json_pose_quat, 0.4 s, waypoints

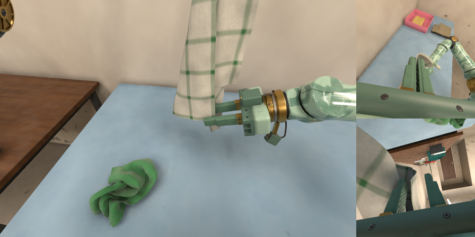R 460 -79 214, 19 91 -37, -98 21 0, 32. L 516 -52 612, 5 -91 -42, -100 -6 0, 2. Base. Head 0 45. Camera 195 0 469, 71 0 -71, 0 -100 0
{"right": {"position": [0.460, -0.079, 0.214], "rotation": [0.435, -0.520, 0.645, 0.353], "gripper": 0.032}, "left": {"position": [0.516, -0.052, 0.612], "rotation": [0.369, 0.612, -0.580, 0.391], "gripper": 0.002}, "base": [0.000, 0.000, 0.000], "head": [-0.002, 0.785]}

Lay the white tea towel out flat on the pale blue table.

{"right": {"position": [0.460, -0.077, 0.214], "rotation": [0.436, -0.520, 0.645, 0.352]}, "left": {"position": [0.516, -0.052, 0.613], "rotation": [0.368, 0.612, -0.580, 0.392], "gripper": 0.000}}
